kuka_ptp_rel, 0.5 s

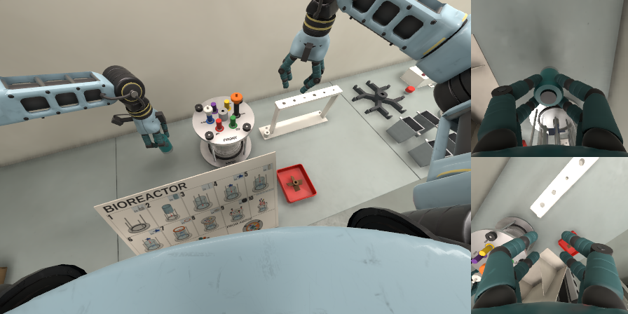R joints 95 51 -82 91 -87 102 -15, 510 -258 301, 0 -1 -100, -56 -83 0, 34, tips 19 -25 131, 19 26 131, -19 25 131, -19 -25 131. L joints 104 40 -121 97 -81 67 51, 492 187 143, 0 0 -100, 100 -2 0, 17, tips 20 15 129, 19 -18 130, -19 -20 130, -19 18 130. Torso joints 748. Base. Camera 119 -11 629, 47 -8 -88, -17 -99 0

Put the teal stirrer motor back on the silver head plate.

R: PTP_REL {A1 -0.05, A2 0.03, A3 -0.02, A4 0.03, A5 -0.03, A6 -0.06, A7 0.00}
R: GRIP(34.0)
L: PTP_REL {A1 8.64, A2 -9.13, A3 8.75, A4 -7.14, A5 10.68, A6 12.86, A7 2.06}
L: GRIP(1.8)
L: SET_thumb({thumb_x -0.1, thumb_y -1.1, thumb_z -2.0})
L: SET_index({index_x 0.0, index_y 0.1, index_z -4.0})
L: SET_middle({middle_x 0.0, middle_y 1.1, middle_z -4.0})
L: SET_ring({ring_x 0.0, ring_y -1.1, ring_z -4.0})
